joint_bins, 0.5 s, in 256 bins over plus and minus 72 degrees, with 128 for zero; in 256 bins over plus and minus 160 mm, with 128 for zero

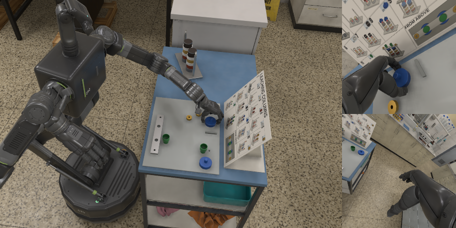R joints 121 89 -61 119 -81 107 -148, 303 -401 426, 0 0 -100, 100 0 0, 96, tips 15 -12 123, 21 106 124, 4 106 125, -13 107 122, -28 104 102. L joints 51 28 -49 82 20 -77 56, 611 210 24, 0 0 -100, -95 -31 0, 61, tips 15 -9 124, 24 -85 125, 7 -85 125, -10 -40 65, -21 -39 59. Torso joints 259. Base. Camera 708 -855 1283, -18 63 -76, 95 32 3

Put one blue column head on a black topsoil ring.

128 128 128 128 128 128 128 255 128 128 128 128 128 128 128 128 128 128 128 128 128 128 128 128 128 128 128 128 128 128 104 128 121 129 128 133 128 128 133 128 128 127 127 128 128 128 128 128 128 128
